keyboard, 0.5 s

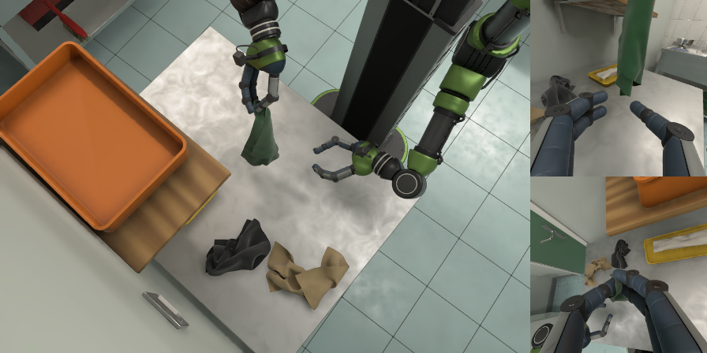R -25 929 436, -21 74 -64, -73 32 61, 0, tips 0 -5 144, 12 1 146, -12 3 148. L 136 1155 389, -96 26 6, 6 0 100, 31, tips 0 25 146, 12 -23 146, -12 -23 146. Base. Camera 2141, 0 96 28, 100 0 0

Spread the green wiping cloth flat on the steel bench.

R> d6 s4 k6 q10 j9 L> x1
